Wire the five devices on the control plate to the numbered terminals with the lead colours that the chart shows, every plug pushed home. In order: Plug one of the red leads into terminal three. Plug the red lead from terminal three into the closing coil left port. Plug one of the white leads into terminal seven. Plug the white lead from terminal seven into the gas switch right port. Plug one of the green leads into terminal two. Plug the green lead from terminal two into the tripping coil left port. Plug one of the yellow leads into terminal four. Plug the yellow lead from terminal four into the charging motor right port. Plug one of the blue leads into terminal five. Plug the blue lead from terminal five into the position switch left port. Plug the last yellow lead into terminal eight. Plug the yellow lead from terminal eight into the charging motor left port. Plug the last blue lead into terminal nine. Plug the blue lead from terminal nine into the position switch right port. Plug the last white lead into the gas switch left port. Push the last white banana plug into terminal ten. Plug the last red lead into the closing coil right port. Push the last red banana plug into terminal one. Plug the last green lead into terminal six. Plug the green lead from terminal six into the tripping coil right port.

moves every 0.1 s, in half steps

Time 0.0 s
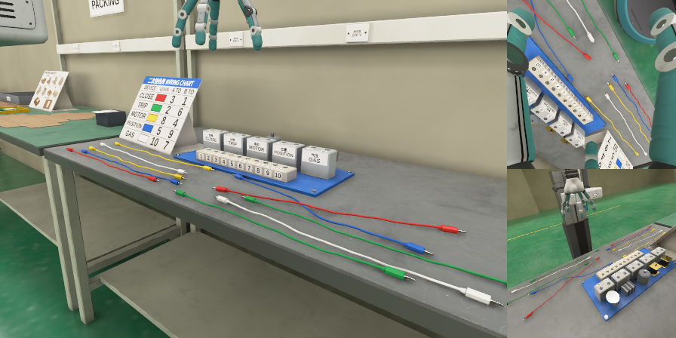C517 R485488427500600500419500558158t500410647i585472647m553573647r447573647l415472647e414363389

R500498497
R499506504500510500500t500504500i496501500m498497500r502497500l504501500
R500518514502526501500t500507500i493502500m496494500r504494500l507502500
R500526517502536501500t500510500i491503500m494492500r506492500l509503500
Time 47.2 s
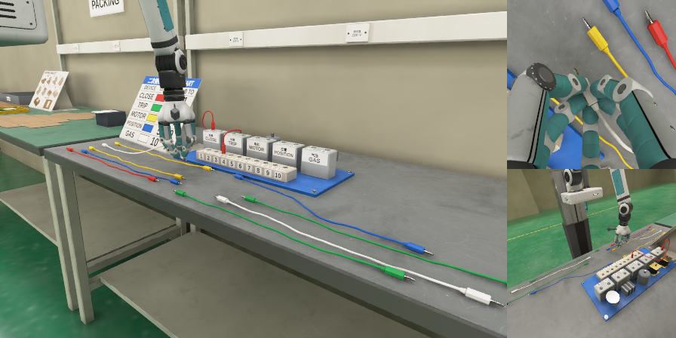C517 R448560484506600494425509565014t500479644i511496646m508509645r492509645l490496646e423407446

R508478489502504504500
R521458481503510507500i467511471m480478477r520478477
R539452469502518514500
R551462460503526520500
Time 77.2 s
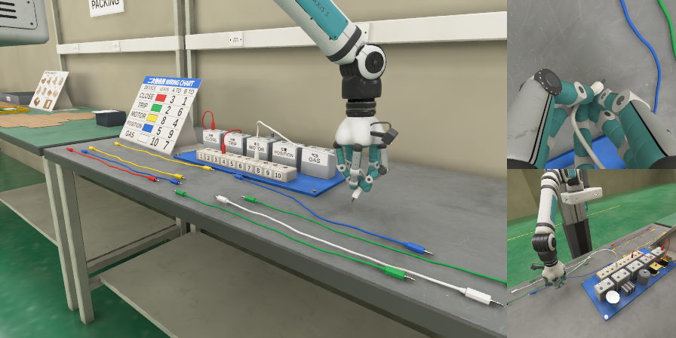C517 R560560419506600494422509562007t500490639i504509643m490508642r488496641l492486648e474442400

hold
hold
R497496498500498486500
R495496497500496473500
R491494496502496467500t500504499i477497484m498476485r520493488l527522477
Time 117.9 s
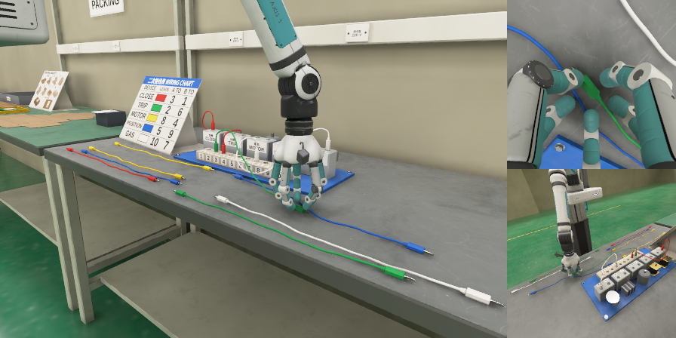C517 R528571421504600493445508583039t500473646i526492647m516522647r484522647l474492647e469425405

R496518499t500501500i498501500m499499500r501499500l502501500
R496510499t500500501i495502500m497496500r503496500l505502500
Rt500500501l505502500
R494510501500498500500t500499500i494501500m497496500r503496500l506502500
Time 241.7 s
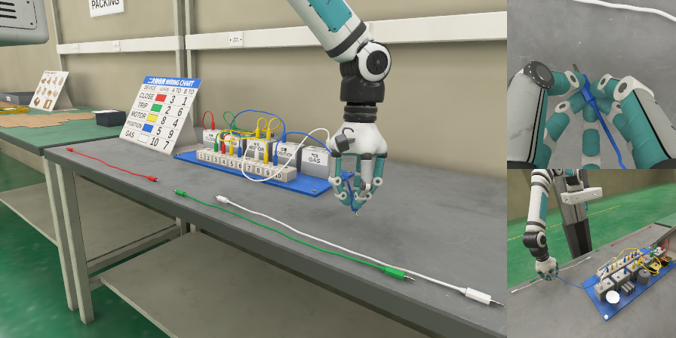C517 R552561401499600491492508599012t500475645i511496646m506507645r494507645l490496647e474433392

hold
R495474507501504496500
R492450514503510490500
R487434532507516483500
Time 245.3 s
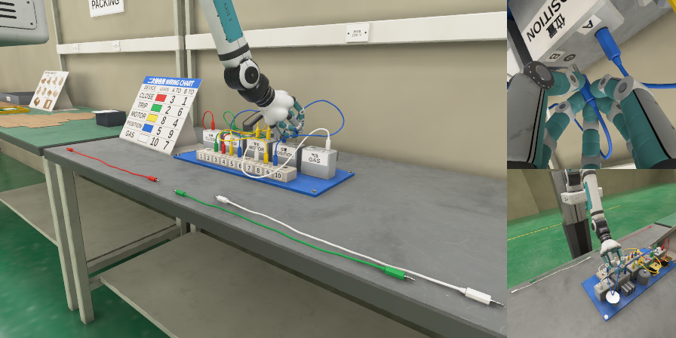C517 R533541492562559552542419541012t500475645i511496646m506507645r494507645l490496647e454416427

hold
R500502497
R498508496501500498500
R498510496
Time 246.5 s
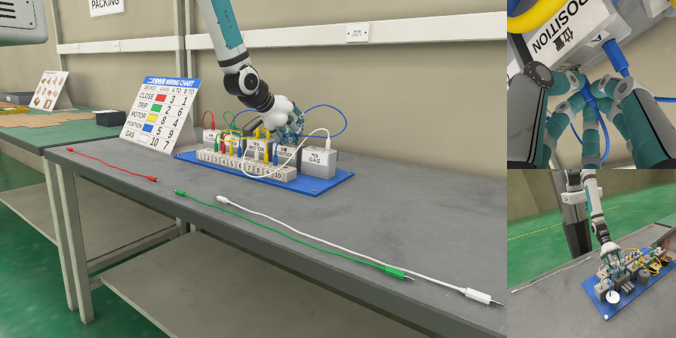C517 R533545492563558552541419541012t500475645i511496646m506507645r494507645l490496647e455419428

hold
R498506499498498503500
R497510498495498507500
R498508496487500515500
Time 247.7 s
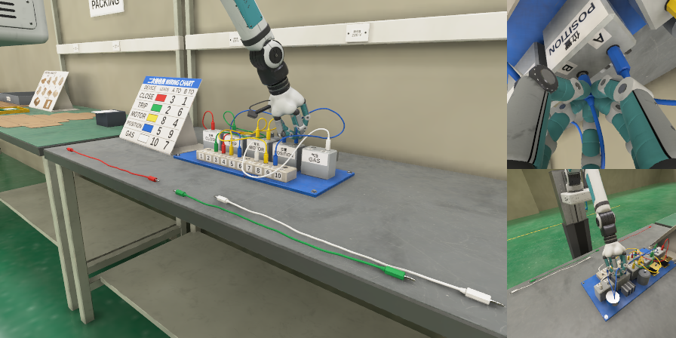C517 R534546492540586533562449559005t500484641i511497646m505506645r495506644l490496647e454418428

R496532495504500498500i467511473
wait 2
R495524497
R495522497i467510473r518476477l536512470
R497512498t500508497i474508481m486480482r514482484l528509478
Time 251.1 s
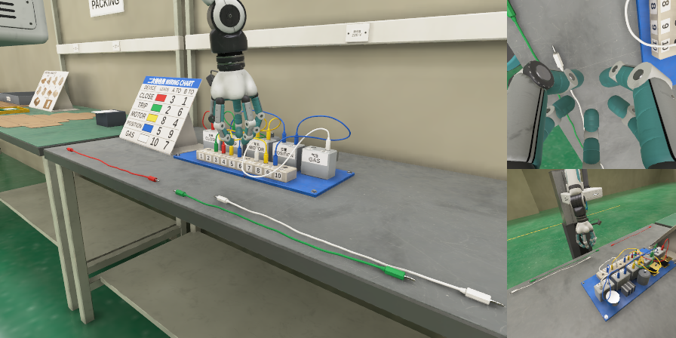C517 R492539436508599511594496465038t500473647i526491647m516522647r484522647l474491646e446387407

R476552461496532517500
R479560468496530517500
R484564474496530517500
R488560482495526514500
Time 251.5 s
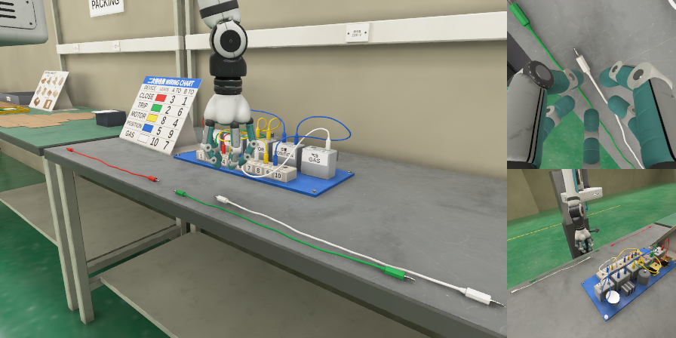C517 R488552429498600507583506444038t500473647i526491647m516522647r484522647l474491646e454396407

R494550491496522509500
R496530495
R497510498499504502500
hold
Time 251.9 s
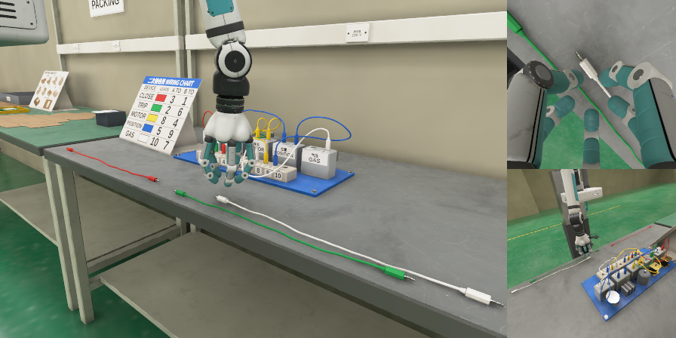C517 R487559428493600505576508436038t500473647i526491647m516522647r484522647l474491646e457402408

hold
hold
hold
hold
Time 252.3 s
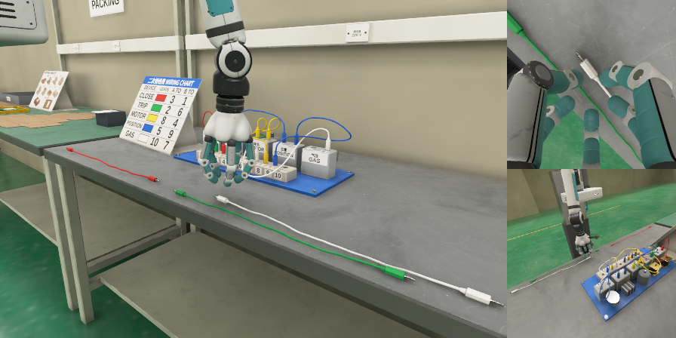C517 R487559428493600505576508436038t500473647i526491647m516522647r484522647l474491646e457402408

hold
hold
hold
hold
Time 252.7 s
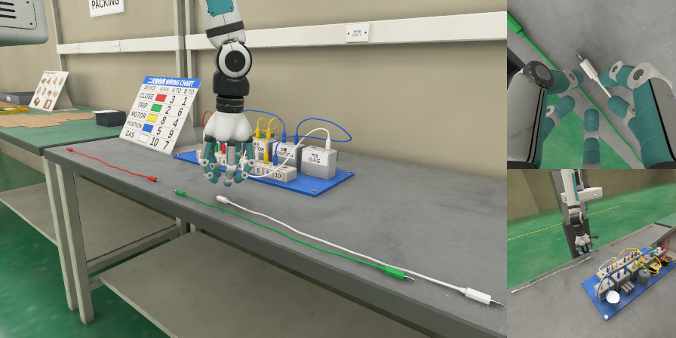C517 R487559428493600505576508436038t500473647i526491647m516522647r484522647l474491646e457402408

hold
hold
R498504499
R498528503501500498500
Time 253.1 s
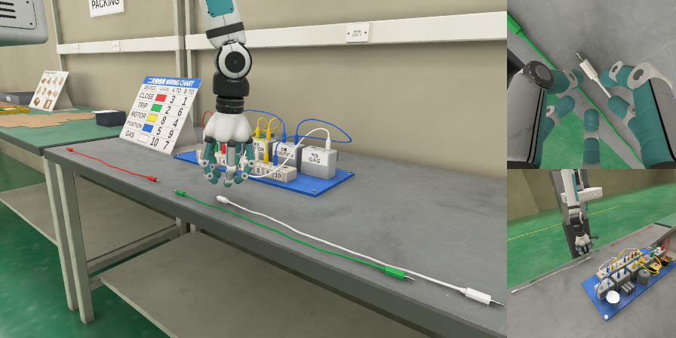C517 R487560428494600505576508436038t500473647i526491647m516522647r484522647l474491646e458402409

R494552508501498498500
R494554505
R499544502
R498528499
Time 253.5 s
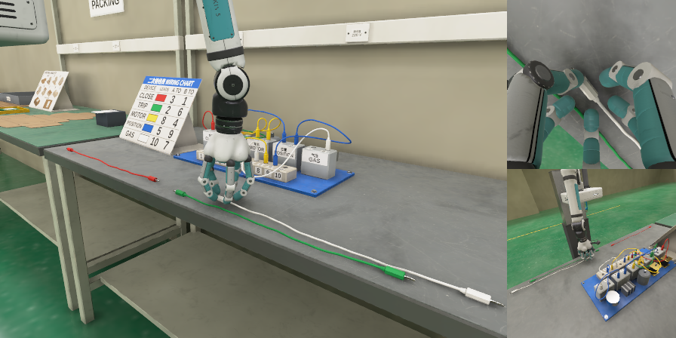C517 R486571429494600505577508436038t500473647i526491647m516522647r484522647l474491646e461411411

R498516499t500502500i498501500m499499500r501498500l501500500
R498510499t500501500i495502500m497496500r503496500l504502500
R500508497t500501500r503496500
R501508496i495502500m497496500r503496500l504502500
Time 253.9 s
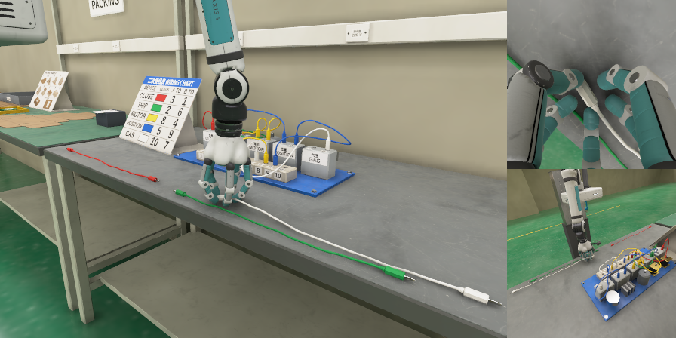C517 R486572429493600506577509436033t500473646i522493647m514519647r486518647l477493647e462413412

R501510496i495502500m497496500r503496500l505501500
R500508497t500500501i495502500m497496500r503496500l505501500
Rt500500501i495502500m497496500r504495500l505501500
R500506497t500500501i494502500m497496500r504495500l505502500
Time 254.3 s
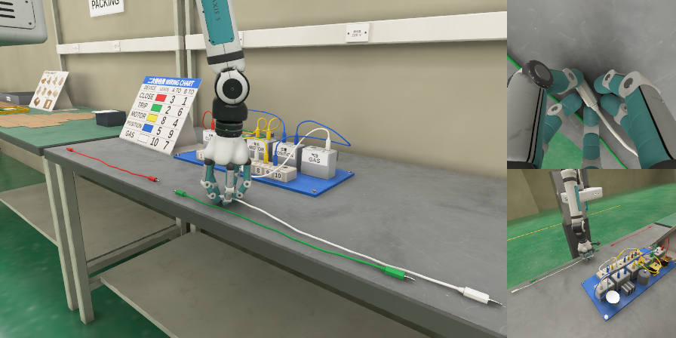C517 R486572429493600506577509436026t500473647i517495647m510514647r489514647l482494647e462413412

Rt500499500i494502500m497496500r504495500l505502500
R500506497i494502500m497495500r501499499l505502500
R498504499t500501500i494502500m497495500l506502500
R498502499t500501500i494502499m499499499l501500499
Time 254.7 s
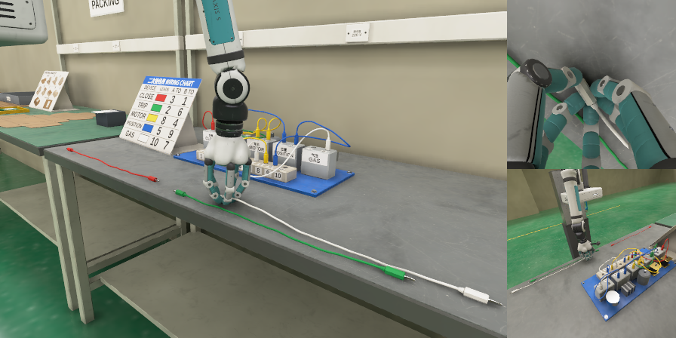C517 R486572429494600506577509436024t500471647i511497648m508511648r490513647l486496648e462413412

R498500499i495501499m498497498r502497499l504501498
R498496499t500511495i484505489m490486490r510486491l517505490
R498488496t500520490i473509478m483475480r518476481l529509480
R498476496t500526485i466511469m479470471r521471472l536511471
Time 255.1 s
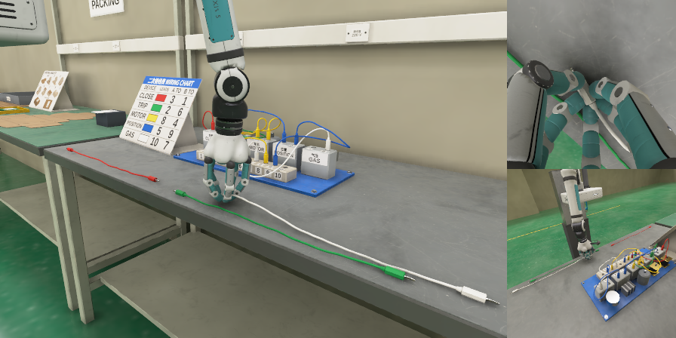C517 R486571429494600506577508436014t500477644i509496647m506508646r492509646l487495647e462412411

R498462499t500522487r520473474l535511471
R498450499t500520489m480473473
R498446499
R498464499m480474473
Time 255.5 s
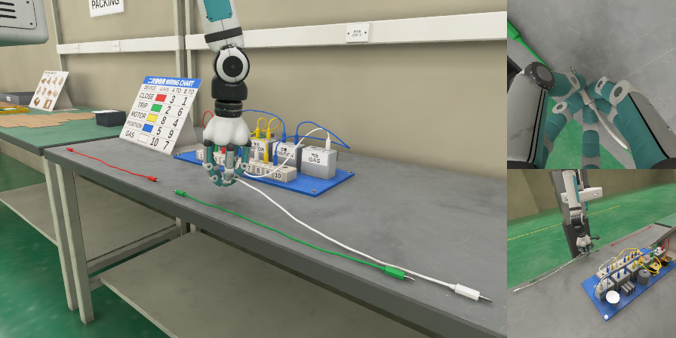C517 R486561429494600506577508436013t500477644i509496647m506507646r492509645l487495647e458404410

hold
hold
hold
R497472500502494494500
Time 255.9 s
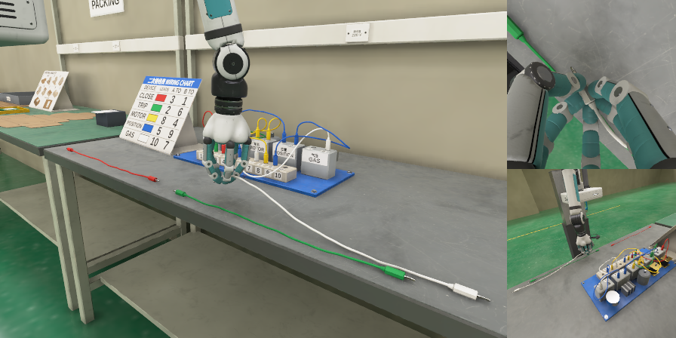C517 R486560429494600506577508437013t500477645i509496647m506507646r492509645l487495647e457403410

R493446503504486488500
R485432507503476485500
R481436516502468484500
R486448534502464487500
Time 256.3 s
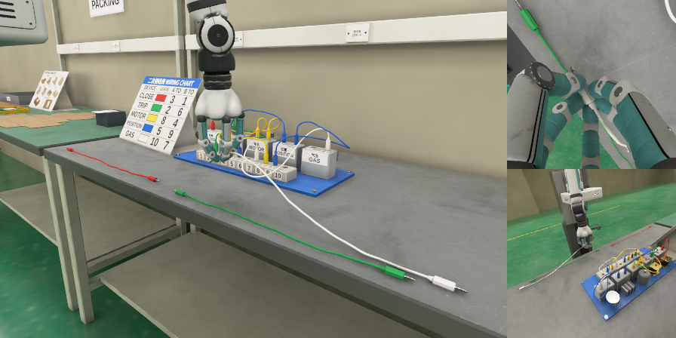C517 R484546432504600508588500453013t500477645i509496647m506507646r492509645l487495647e449391408

R493460547502464487500
R511472550504466483500
R526480546505470479500
R535484540506474475500
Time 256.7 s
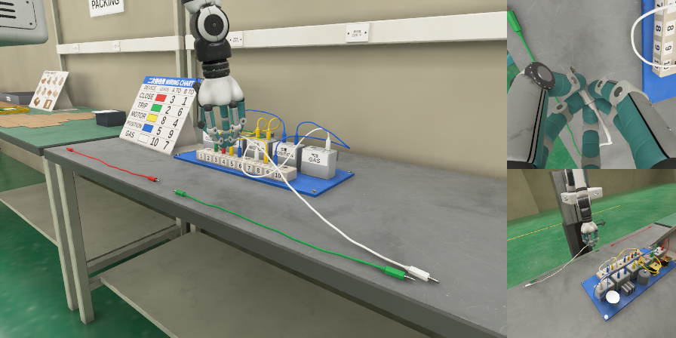C517 R488541443515598513596488475013t500477645i509496647m506507646r492509645l487495647e443387411

R538484537508476471500
R540484533508478469500
R541484532509480467500
R546486533508478469500
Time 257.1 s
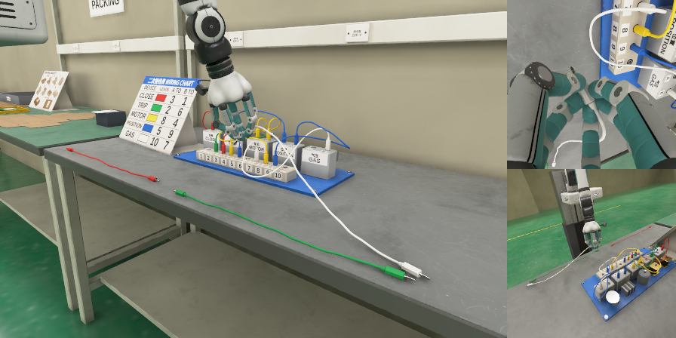C517 R497538451534591522594467490013t500477645i509496647m506507646r492509645l487495647e442387413

R552484537505476469500
R565482544501474471500
R572480547499472474500
R573480545498474472500
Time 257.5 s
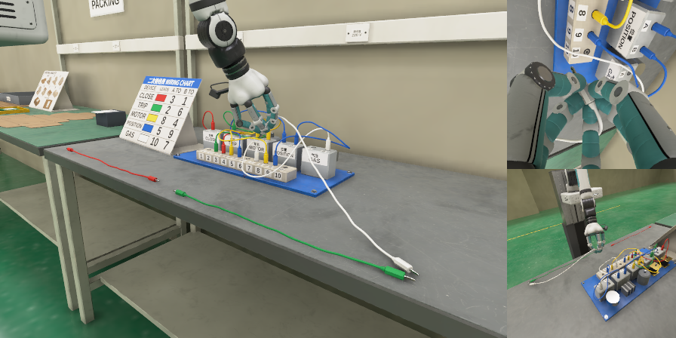C517 R512534461547583531585449508013t500477645i509496647m506507646r492509645l487495647e444391415

R569482542499476470500
R565484539500478468500
R565486539502478467500
R567490540500478466500
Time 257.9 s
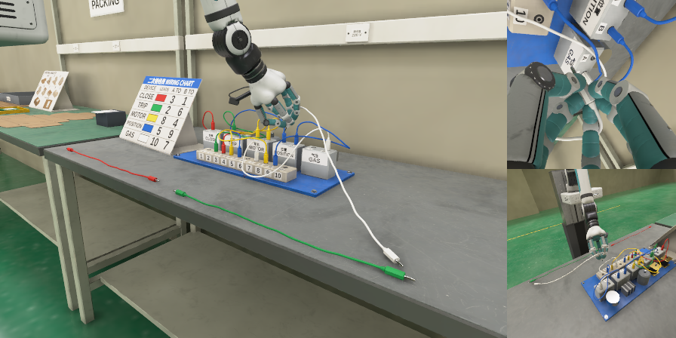C517 R527531470559570540568430521013t500477645i509496647m506507646r492509645l487495647e449397417

R566494542500480466500
R566502542500480466500
R561512541499482467500
R548530532499486474500
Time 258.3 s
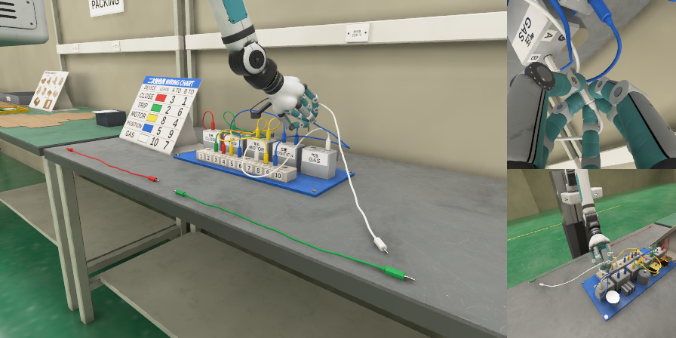C517 R542532480568555548546417530013t500477645i509496647m506507646r492509645l487495647e455408420

R533542523498488482500
R516544512
R505536503498498499500
R498520499
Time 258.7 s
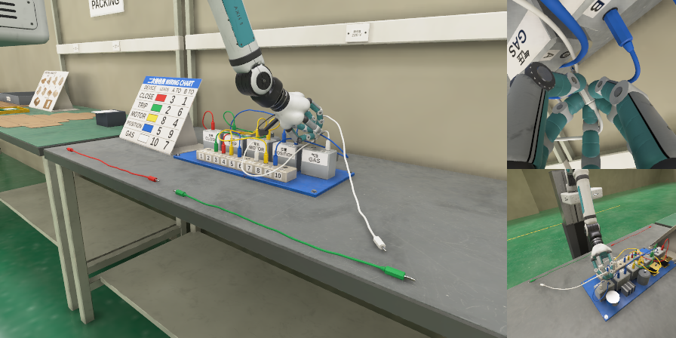C517 R545541483569553550541415534013t500477645i509496647m506507646r492509645l487495647e459419422

hold
hold
hold
R500504500
R499510502
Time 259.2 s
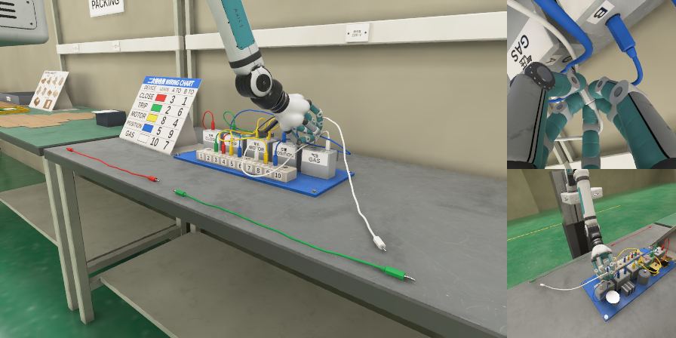C517 R545542483569553550541415534013t500477645i509496647m506507646r492509645l487495647e459421423

R497512500497500500500
R498510499
R498510499500500500500
R498512499
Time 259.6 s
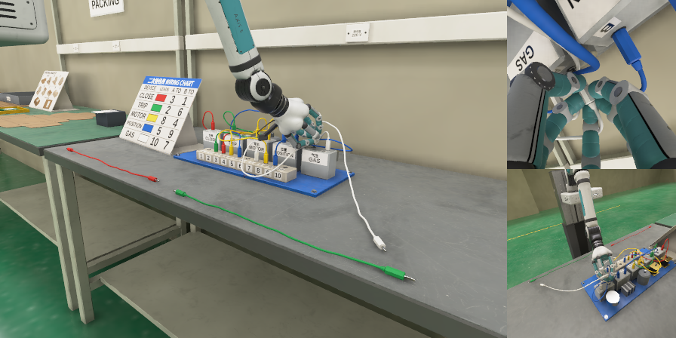C517 R545545483569553549541415534013t500477645i509496647m506508646r493509645l487495647e459423423

hold
hold
hold
R500506497498500503500
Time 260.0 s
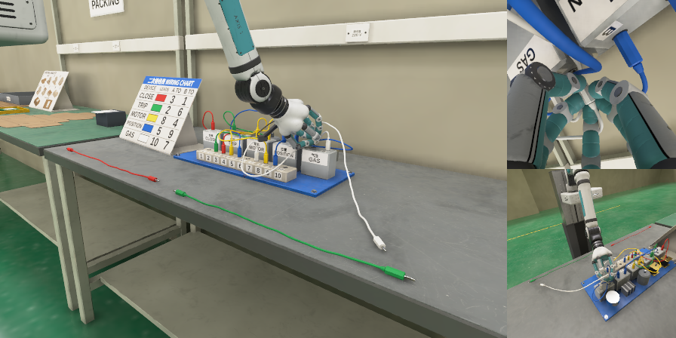C517 R545545483569553549541415534013t500477644i509496647m506508646r493509645l487495647e459423423

R500510497494500508500
R500508497487500518500
R498504499480500528500
R497500498477500533500
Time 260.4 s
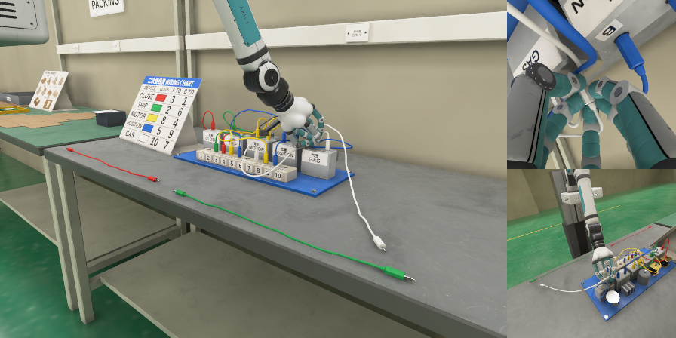C517 R545546483560567543552426542013t500477645i509496647m506507646r493509645l487496647e459421423

R494502498477500533500
R493504500484498526500
R496506499490500515500
R496506495491502509500
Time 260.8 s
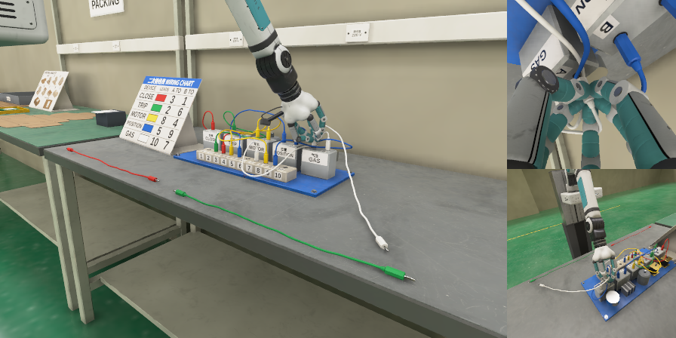C517 R545546483550579536562439549007t500485641i509496647m506506645r493508644l487496647e458420423

R495506494
Ri466513470m480474474r520475476l535511471
hold
R495506494498500503500t500511493
